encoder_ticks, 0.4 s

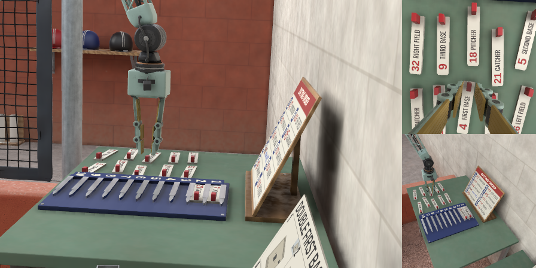R joints 5 41 116 0 23 -91, 713 -65 54, 0 0 -100, -100 8 0, 30. Torso joints 143. Camera 1005 -2039 489, -6 98 -19, 100 7 4
2110,2519,3366,2049,2308,1015,30,143

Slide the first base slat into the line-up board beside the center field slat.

2110,2535,3367,2049,2291,1015,0,143
